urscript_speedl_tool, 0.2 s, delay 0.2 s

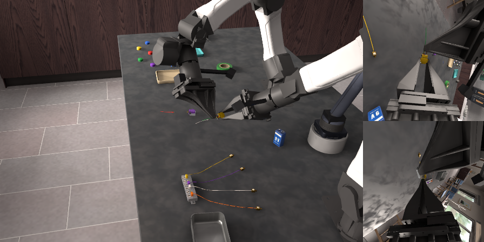R 90 501 761, 21 67 -71, 50 -70 -51, 2. L 121 508 767, -64 65 40, -21 -65 73, 16. Camera 599, 1 57 82, 100 -1 0

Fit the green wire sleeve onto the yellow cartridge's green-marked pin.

speedl(in_tool([0.000, 0.000, 0.000, 0.00, 0.00, 0.00]), a=5) # right
rq_move(198) # right
speedl(in_tool([0.000, 0.000, 0.000, 0.00, 0.00, 0.00]), a=5) # left
rq_move(211) # left
